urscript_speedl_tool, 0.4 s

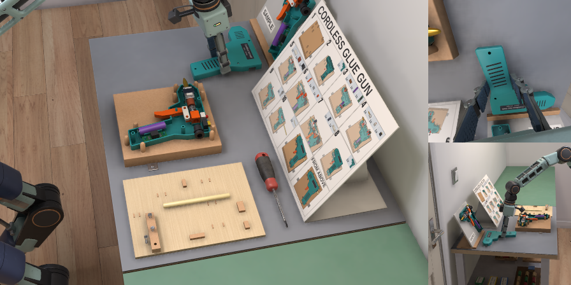R 41 1028 1238, 19 98 8, -40 0 92, 49. Base. Camera 1880, 2 73 68, 100 -3 0

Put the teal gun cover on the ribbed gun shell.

speedl(in_tool([-0.017, -0.001, -0.079, 0.00, 0.00, 0.00]), a=5)
rq_move(183)
set_base([0.000, 0.000, 0.000])
